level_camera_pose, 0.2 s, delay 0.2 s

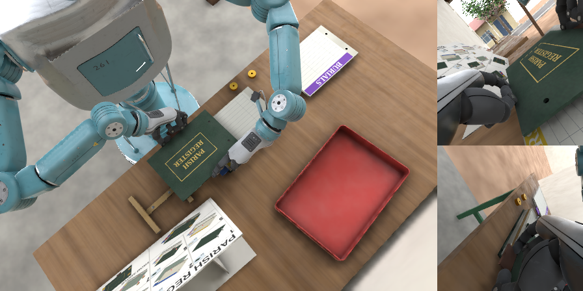R -204 840 334, 24 94 -26, 73 0 68, 17, tips 18 25 106, 17 70 107, 6 45 62. L -42 847 247, -26 95 -18, 68 31 67, 0, tips 33 -78 95, 29 -110 121, 5 -40 64. Base. Camera 1711, -10 94 34, 99 10 0
R449710333524594474573500568017t500500500i500500500m500500500 L489712312474595482568531567000t500500500i500500500m500500500 B500500500

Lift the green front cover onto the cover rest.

R429710318524594474573500568002t500512496i502488496 L467712298474595482570532565000i509500500
